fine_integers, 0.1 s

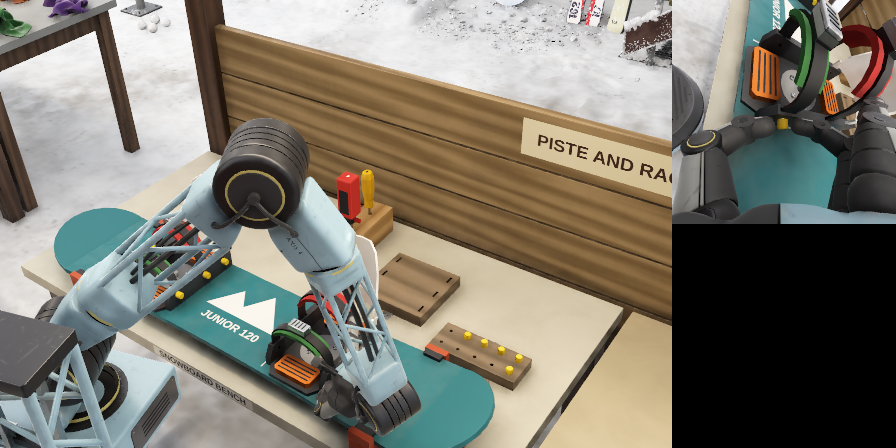R 360 -341 87, 59 59 -55, 80 -31 52, 19, tips 0 -23 156, 30 108 170, 0 19 161, -30 106 171. Base. Camera -652 -810 1239, 75 33 -58, 36 -93 -6
36045,-34095,8703,-20269,-18089,-14598,1862,0,-2310,15643,3034,10795,17026,0,1883,16127,-3034,10629,17137,0,0,0

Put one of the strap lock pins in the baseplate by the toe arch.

36049,-34299,9096,-20299,-18112,-14544,2104,0,-2502,15762,3034,11142,16778,0,1918,16118,-3034,11032,16841,-1,0,4
